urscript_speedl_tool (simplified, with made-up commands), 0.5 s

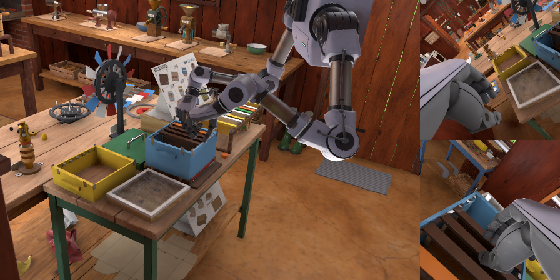R -40 759 1600, -4 100 -8, -29 -8 -95, 21, tips 15 29 124, 22 64 125, 5 64 125, -11 41 61, -27 38 55. L 12 555 1103, -8 100 5, 89 10 -45, 23, tips 15 -28 124, 22 -66 125, 5 -66 125, -11 -40 66, -27 -38 59. Base. Camera 962, 4 46 89, 100 -8 0

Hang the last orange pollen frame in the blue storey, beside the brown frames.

right: speedl(in_tool([0.075, -0.180, -0.014, -0.04, 0.08, -0.58]), a=5)
right: rq_move(197)
right: set_thumb([0.000, 0.000, 0.000])
right: set_index([0.000, 0.002, 0.000])
right: set_middle([0.000, 0.000, 0.000])
right: set_ring([0.001, 0.000, 0.005])
right: set_little([0.000, 0.000, 0.004])
left: speedl(in_tool([0.000, 0.000, 0.000, 0.00, 0.00, 0.00]), a=5)
left: rq_move(194)
left: set_thumb([0.000, 0.000, 0.000])
left: set_index([0.000, 0.000, 0.000])
left: set_middle([0.000, 0.000, 0.000])
left: set_ring([0.000, 0.000, 0.000])
left: set_little([0.000, 0.000, 0.000])
set_base([0.000, 0.000, 0.000])
